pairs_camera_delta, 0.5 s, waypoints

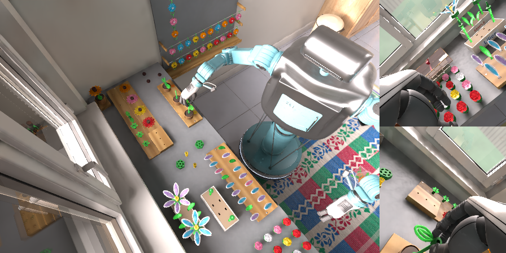R -7 -127 1296, -1 49 87, -90 38 -22, 9, tips 14 32 125, 24 55 125, 6 58 126. L 563 351 976, 3 47 88, 79 -55 26, 28, tips 15 -25 124, 24 -68 126, 6 -68 125. Base. Camera 1248, -3 -47 -88

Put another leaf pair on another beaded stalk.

R: position x=+0 y=+5 z=+10 rotation rx=+0.0 ry=+0.1 rz=+0.1 grip=-9 thumb thumb_x=+1 thumb_y=+7 thumb_z=-2 index index_x=-1 index_y=-4 index_z=-1 middle middle_x=+0 middle_y=-3 middle_z=-1 | L: position x=+0 y=+0 z=+0 grip=-1 thumb thumb_x=+0 thumb_y=+1 thumb_z=+0 index index_x=+0 index_y=+0 index_z=+0 middle middle_x=+0 middle_y=+0 middle_z=+0
